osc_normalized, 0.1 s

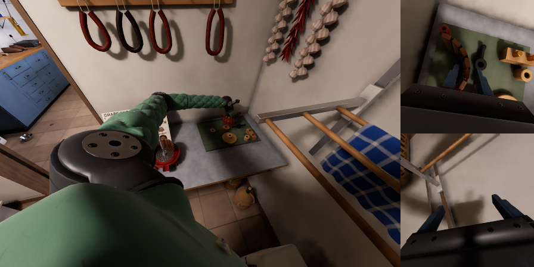R 334 -596 1638, 59 -32 -74, 67 71 23, 110. L 943 489 885, 44 -25 -86, -49 -87 0, 38. Base. Head 46 46. Camera 113 58 1619, 48 50 -72, 72 -70 0

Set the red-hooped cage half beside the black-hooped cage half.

[0.000, 0.000, 0.000, 0.000, 0.000, 0.000, -1.00, 0.000, 0.000, 0.000, 0.000, 0.000, 0.000, 1.00, 0.000, 0.000, 0.000, 0.000, 0.000]
